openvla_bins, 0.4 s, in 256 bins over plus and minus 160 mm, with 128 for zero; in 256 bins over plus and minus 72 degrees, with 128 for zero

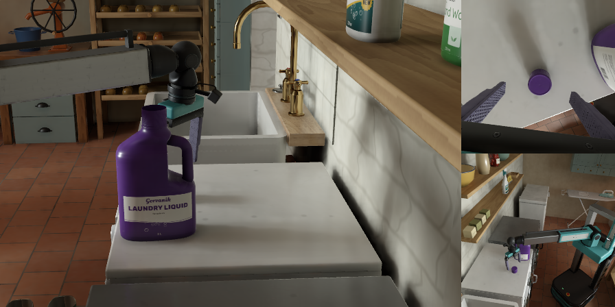R -132 26 1561, -11 92 38, -52 28 -81, 128. Camera 1473, 0 -95 -33

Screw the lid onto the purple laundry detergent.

125 168 140 128 129 128 255
